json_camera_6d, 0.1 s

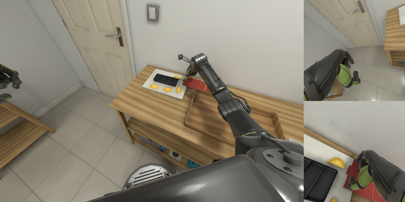R 255 -177 760, -15 58 80, 47 -67 58, 31, tips 16 15 108, 16 79 108, 6 43 74, -10 40 66, -21 39 59. L -412 -22 304, -1 64 77, 24 75 -62, 15, tips 17 -26 107, 18 -68 108, 6 -43 74, -10 -40 66, -22 -39 60. Base. Head -14 50. Camera 510, 0 -64 -77
{"right": {"position": [0.255, -0.177, 0.760], "rotation": [-0.871, -0.461, 0.169, 0.466, -0.668, 0.581], "gripper": 0.031, "thumb": [0.016, 0.015, 0.108], "index": [0.016, 0.079, 0.108], "middle": [0.006, 0.043, 0.074], "ring": [-0.010, 0.040, 0.066], "little": [-0.021, 0.039, 0.059]}, "left": {"position": [-0.412, -0.022, 0.304], "rotation": [0.971, -0.179, 0.159, 0.239, 0.748, -0.620], "gripper": 0.015, "thumb": [0.017, -0.026, 0.107], "index": [0.018, -0.068, 0.108], "middle": [0.006, -0.043, 0.074], "ring": [-0.010, -0.040, 0.066], "little": [-0.022, -0.039, 0.060]}, "base": [0.000, 0.000, 0.000], "head": [-0.243, 0.872]}

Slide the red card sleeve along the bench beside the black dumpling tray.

{"right": {"position": [0.278, -0.166, 0.739], "rotation": [-0.878, -0.434, 0.203, 0.466, -0.675, 0.571], "gripper": 0.031, "thumb": [0.016, 0.015, 0.108], "index": [0.016, 0.079, 0.108], "middle": [0.006, 0.043, 0.074], "ring": [-0.010, 0.040, 0.065], "little": [-0.021, 0.039, 0.059]}, "left": {"position": [-0.412, -0.022, 0.304], "rotation": [0.971, -0.179, 0.159, 0.239, 0.748, -0.619], "gripper": 0.015, "thumb": [0.017, -0.025, 0.107], "index": [0.018, -0.068, 0.108], "middle": [0.006, -0.043, 0.075], "ring": [-0.010, -0.040, 0.066], "little": [-0.021, -0.039, 0.060]}, "base": [0.000, 0.000, 0.000], "head": [-0.241, 0.872]}
